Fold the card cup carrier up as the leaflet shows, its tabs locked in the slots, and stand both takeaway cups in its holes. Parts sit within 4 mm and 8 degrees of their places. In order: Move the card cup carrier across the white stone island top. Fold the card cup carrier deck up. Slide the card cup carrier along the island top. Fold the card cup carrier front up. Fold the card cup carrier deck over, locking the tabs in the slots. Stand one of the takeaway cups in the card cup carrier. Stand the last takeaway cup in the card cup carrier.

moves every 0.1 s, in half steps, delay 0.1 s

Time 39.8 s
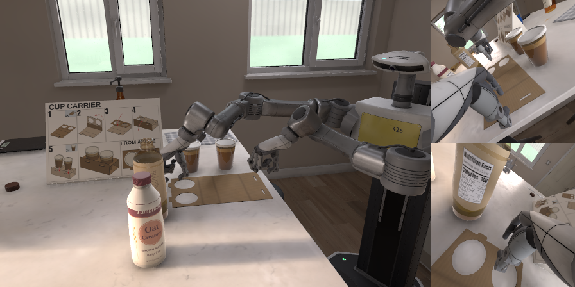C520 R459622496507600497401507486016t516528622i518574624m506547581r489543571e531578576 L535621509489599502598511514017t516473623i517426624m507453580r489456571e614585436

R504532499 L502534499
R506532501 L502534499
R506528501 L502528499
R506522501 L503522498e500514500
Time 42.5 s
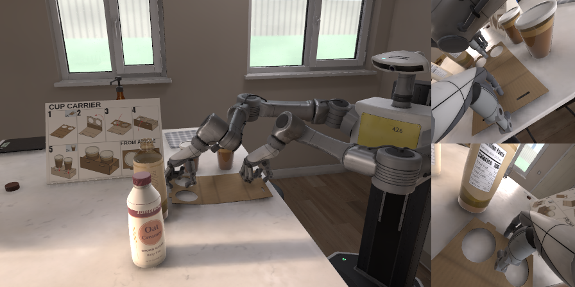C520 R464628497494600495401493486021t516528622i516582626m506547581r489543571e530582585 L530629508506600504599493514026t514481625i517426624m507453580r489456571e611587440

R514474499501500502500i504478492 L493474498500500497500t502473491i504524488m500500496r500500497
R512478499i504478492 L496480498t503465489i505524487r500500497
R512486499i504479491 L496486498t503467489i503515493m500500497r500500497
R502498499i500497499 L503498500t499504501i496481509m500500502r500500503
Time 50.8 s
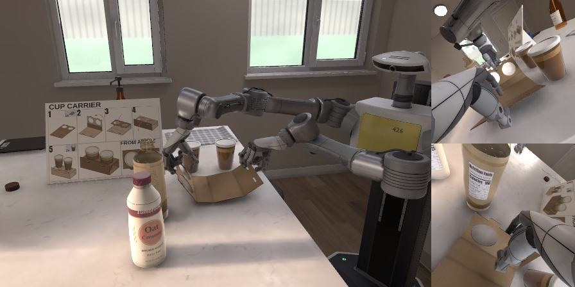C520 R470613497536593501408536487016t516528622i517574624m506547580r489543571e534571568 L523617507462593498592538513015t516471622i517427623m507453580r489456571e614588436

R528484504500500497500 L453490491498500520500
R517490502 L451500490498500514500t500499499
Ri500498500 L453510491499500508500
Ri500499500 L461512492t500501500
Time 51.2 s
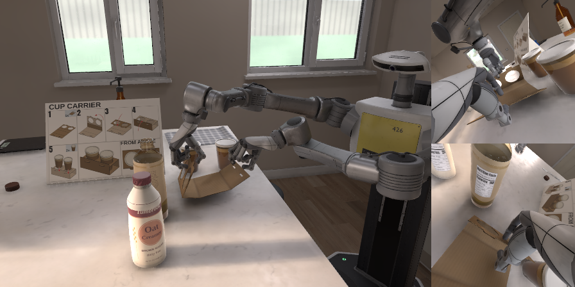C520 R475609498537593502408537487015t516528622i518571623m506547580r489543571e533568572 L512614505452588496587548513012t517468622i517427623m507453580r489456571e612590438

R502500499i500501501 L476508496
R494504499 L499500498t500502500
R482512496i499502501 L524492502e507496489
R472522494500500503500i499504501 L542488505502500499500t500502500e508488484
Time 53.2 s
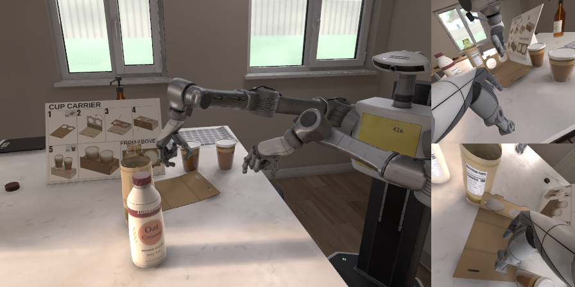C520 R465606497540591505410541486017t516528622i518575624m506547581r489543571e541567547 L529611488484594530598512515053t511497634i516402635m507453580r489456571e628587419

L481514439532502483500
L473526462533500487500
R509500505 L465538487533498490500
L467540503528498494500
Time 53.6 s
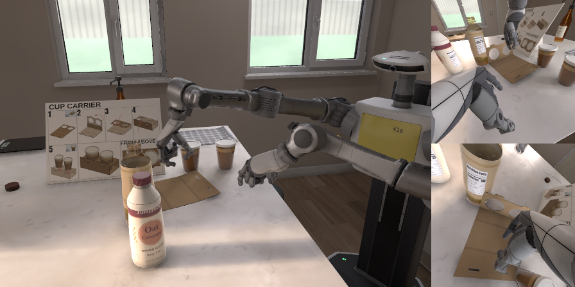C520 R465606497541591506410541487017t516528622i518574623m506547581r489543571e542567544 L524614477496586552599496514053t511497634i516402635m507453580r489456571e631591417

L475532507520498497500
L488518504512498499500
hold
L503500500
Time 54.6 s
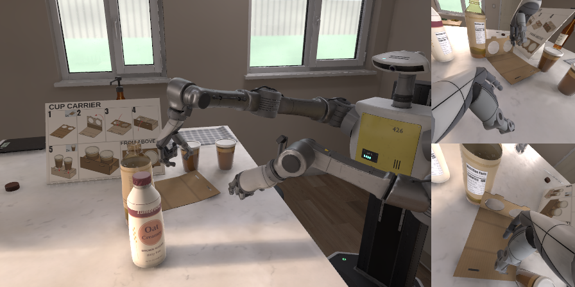C520 R465606497541591506410541487017t516528622i518574623m506547581r489543571e542567544 L518621478499576565598489514053t511497634i516402635m507453580r489456571e628598420

hold
hold
R503498500499498506500t500499500 Lt500498500i500503500
R494498499497496512500 Lt501494498i500506497
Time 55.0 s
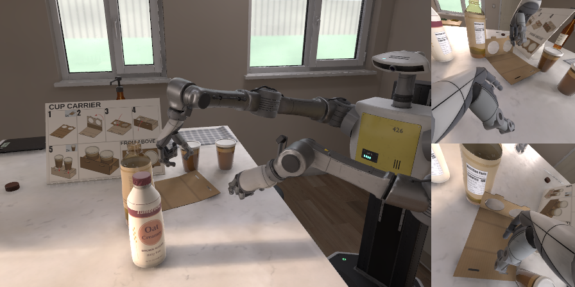C520 R465606497540591506410541487017t516528622i518574623m506547581r489543571e542567544 L518621478499576565598489514053t511497634i516402635m507453580r489456571e627598420

R484498495493492521500 Lt502491495i500510494
R471498492489490529500 Lt503490492i500510491
R465496487489488531500 Lt502490490i500510491
R461496485487486533500e486508528 Lt502490493i500510494
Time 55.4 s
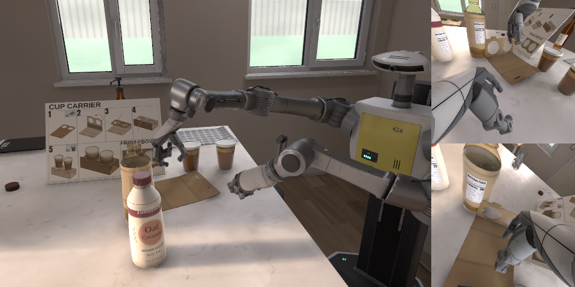C520 R459606495524597504405524479017t516527622i518574623m506547581r489543571e537568555 L518621478499576565598489514036t513486628i516414628m507453580r489456571e627598420

R459498483487486533500e490512530 Lt501493498i500499500
R461496485487486535500e485520527 Lt499499502i500501500m500500499r500500499
R461496485487486535500e488526524 Lt499505502i501503499m500499500r500501500
R459498486487486535500 Lt500502498i501503498
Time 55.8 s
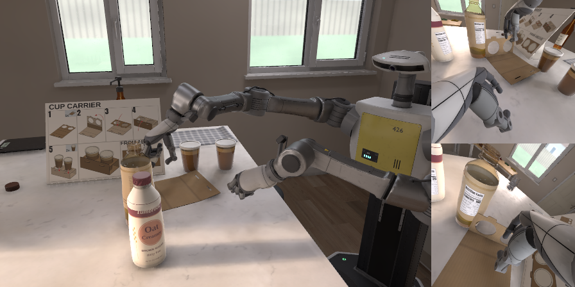C520 R448605491500600497405499468017t516527622i518574623m506547581r489543571e535570563 L518621478499576565598489514028t514480625i516418625m507453580r489456571e627598420

R458498485487488535500 Lt500498497i500502499m500500501r500500501
R461500485487488533500 Lt501496498i500502500
R466506486489488529500 L508492501t501496499
R474516490493490523500 L514486502
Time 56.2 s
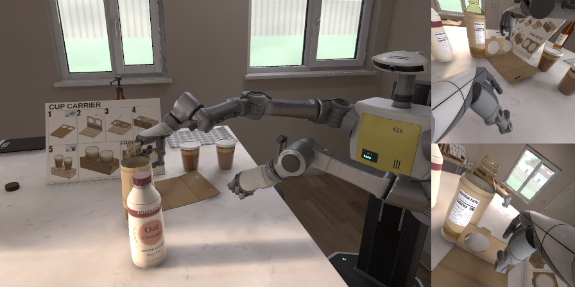C520 R438605487478597489412475460017t516527622i518574623m506547581r489543571e533575568 L518621478499576565598489514025t515479622i517422624m507453581r489457572e627598420

R485528494494494515500 L522478503
R494538499t500502500i500499500 L531474504498500501500i500502500
R503534500500500500500t501505500i500495500 L535474506495498504500t500497500i501505499m500500498r500500498
R508526501502500496500 L537480509489498506500t500498500i500499500m500500499r500500499
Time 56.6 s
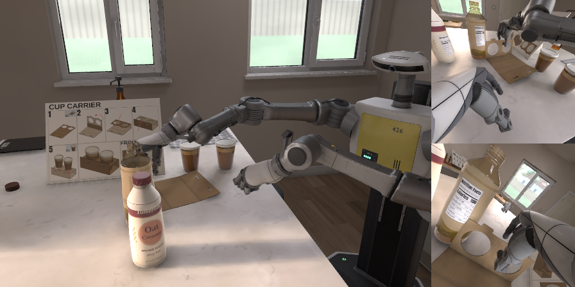C520 R434612486470594485415467458017t516528622i518574623m506547581r489543571e532581570 L523617479498577564598490515022t515477622i517424624m507453581r489456572e630596418

R514514502504500492500t501505500i500495500 L539488511485498509500i500498500
R518504504505500491500t501505500i501495500 L538496513480496510500m500500501r500500501e521490484
R520498502506500488500t501505500i501495500 L538500516477494513500e517490487
R520498502507500487500t501505500i500499500 L538500516477494513500
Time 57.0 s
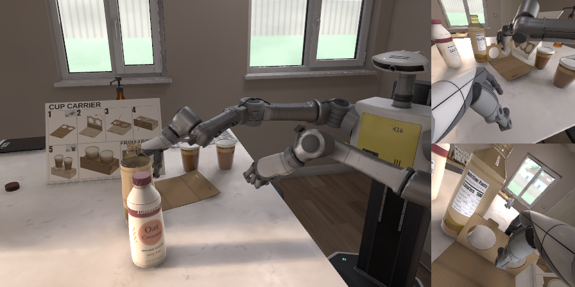C520 R437615486476596488414473457008t517534622i518569624m507547580r489543571e532582569 L530615481490584553598499519021t515475622i517423624m507453580r489456571e635594414

R520498502507500487500t501505500 L538502516477496513500
R520500502507500487500t501504500i500500499 L538502516477496513500
R520500502507500487500t501505500 L538502516474496512500
R521500501507500487500t501504500 L538502516476496511500
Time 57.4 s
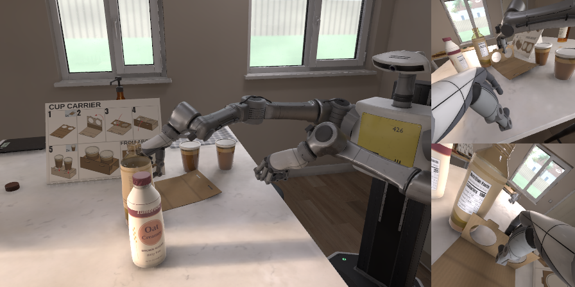C520 R440615487486599492412484456002t518540622i518570624m507547579r489543571e533579566 L537616483479590537597513522021t515475622i517423624m507453580r489456571e638594411

R524502502507502487500t501504500i500499499 L538502516477494513500
R528502501506504488500t500502500 L538504516477494513500
R534502501504510489500t500502499i500496498m500501500r500500499e504488495 L538502516476496511500
R538500501504514492500t500504498i501493498m500500497r500500497 L538502516476496511500
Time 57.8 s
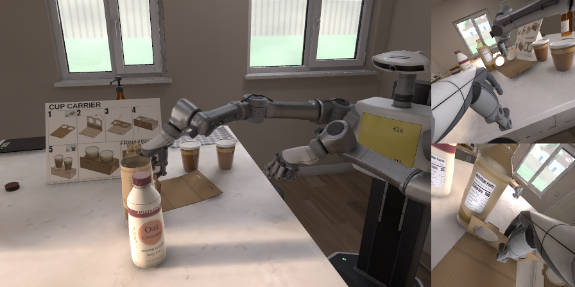C520 R445615487494600497409494458000t519544622i518571624m507547579r489543571e533578564 L545617486469593520594527522021t515475622i517423624m507453580r489456571e638595411

R543496500504516495500t500506497i501491497 L539502518475494514500
R548496500504518495500t500505498i501493498m500500497r500500497 L538504516475494514500
R554496498502516493500t500504499i501495499m500500497r500500497 L536504517476494511500e481496515
R559496495502514496500t500504499m500500497r500500497 L533504517477496510500e479494516
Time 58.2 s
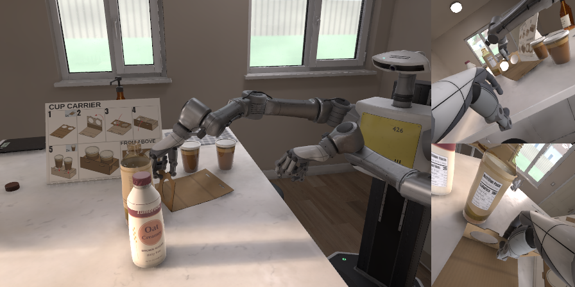C520 R455615487499600499405498469000t519548620i519564622m507547576r489544568e533575567 L552617488459591502589540520021t515475622i517423624m507453580r489456571e636595413

R564498494500512497500t500504499m500500497r500500497 L527502512483496508500e484496512
R568500490502510499500t500504499i501496499m500500497r500501497 L518502507488498504500
R570498489502508499500t500504499m500500497r500501497 L510498503
R571498488502508499500t500504499i501495498m500500497r500501497
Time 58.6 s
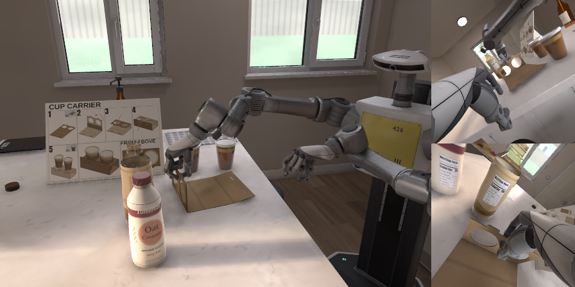C520 R468615485499600500403499478000t520549620i519563622m507547572r489544564e532572572 L557618490454588491586547517021t515475622i517423624m507453580r489456571e632594416

R570498489500506497500t500504499m500501497r500501497
R570498489t500504499i500494498
R569498492t500504499r500501499
R568498490m500501499r500501499e503492500
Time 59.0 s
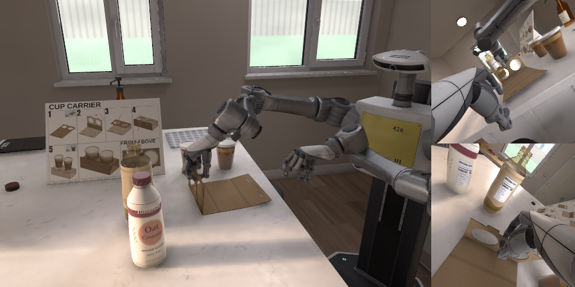C520 R482615483500600499402500481000t520549621i519563622m507548568r489545561e532571575 L557618490454588491587547517021t515475622i517423624m507453580r489456571e632594416

R567498489t500505498
R563498489502498499500t500504498i501496498
R548498493t500501499i500498499 L503498500
R530500497t500499500i500501500m500499501r500499501
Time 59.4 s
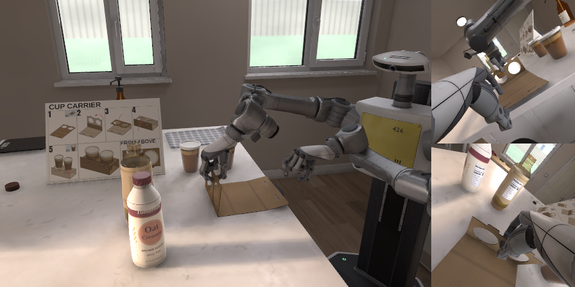C520 R495615481500600500402499480000t519549621i519563622m507548568r489546560e533570576 L557618490454588491587547517021t515475622i517423624m507453580r489456571e632594416

R514500499
R507498499t500499500i500501500
Rt500499500i500501500
Rt499497500i499503500
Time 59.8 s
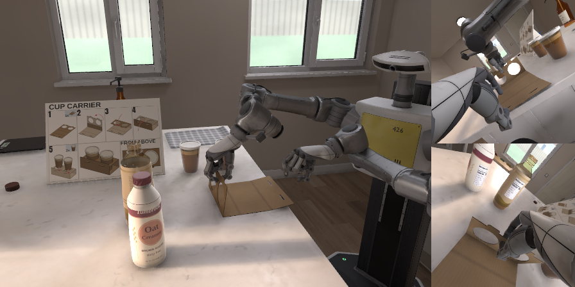C520 R498615481500600500402500480000t519547621i519565623m507547569r489545561e533569576 L557618490454588491587547517021t515475622i517423624m507453580r489456571e632594416

Rt499491500i499508500m500500503r500499503
Rt497485501i498511501m500500506r500499506
Rt497483501i498512501m500500507r500499506
Rt498486501i499509501m500500507r500499506
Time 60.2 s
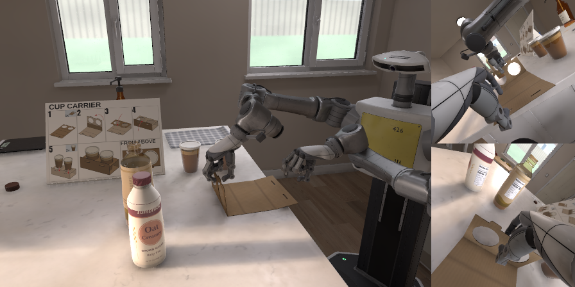C520 R498615481500600500402500480008t517536622i517574623m507547573r489544565e533569576 L557618490454588491587547517021t515475622i517423624m507453580r489456571e632594416

Rm500500503r500499505
Rt499496500i500501500m500500504
Ri500499500m500500504r500500502
R501496502t499495500i499502500m500500505
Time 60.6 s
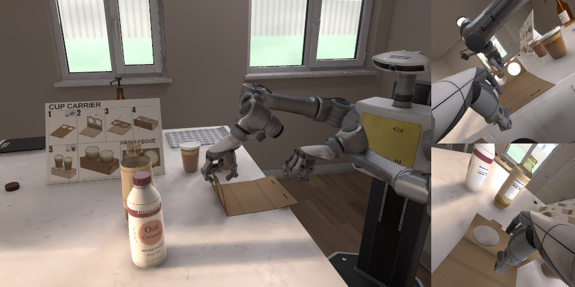C520 R498615481500600500402500480022t516526622i517580624m507547578r489543571e533569576 L557618490454588491587547517021t515475622i517423624m507453580r489456571e632594416

R503486500t499492501i500506503m500500504
R504472502t498490505i500510507
R507454502498498501500t497488508i500511509m500500499
R513452510499490498500t497486510i500507508m500500498
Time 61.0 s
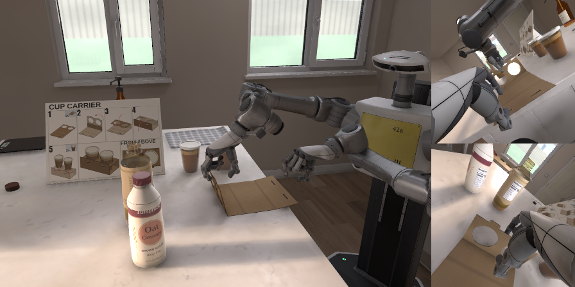C520 R498611481500600500402500480035t514517625i516588629m507547583r489543571e533568576 L557618490454588491587547517021t515475622i517423624m507453580r489456571e632594416

R519460521498480497500t497488507i500510505
R524474532496468495500t499494503e500488556
R532484541497460492500t500498501i500504501
R536490546497456492500t500499500
